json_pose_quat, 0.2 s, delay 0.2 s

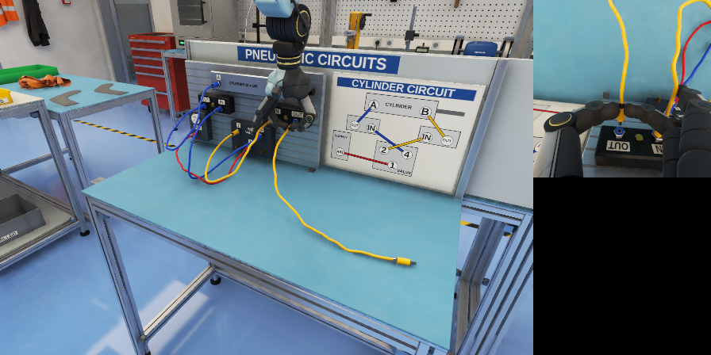R 795 -332 956, 10 0 -99, 3 100 1, 4, tips 0 -16 157, 30 95 176, 0 12 159, -30 96 176. Base. Camera -16 -624 1268, 80 36 -48, 41 -91 -1
{"arm": {"position": [0.795, -0.332, 0.956], "rotation": [0.052, 0.016, 0.999, 0.002], "gripper": 0.004, "thumb": [0.000, -0.016, 0.157], "index": [0.030, 0.095, 0.176], "middle": [0.000, 0.012, 0.159], "ring": [-0.030, 0.096, 0.176]}, "base": [0.000, 0.000, 0.000]}

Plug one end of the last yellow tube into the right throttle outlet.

{"arm": {"position": [0.797, -0.332, 0.959], "rotation": [0.055, 0.015, 0.998, 0.001], "gripper": 0.000, "thumb": [0.000, 0.006, 0.142], "middle": [0.000, -0.024, 0.130]}}
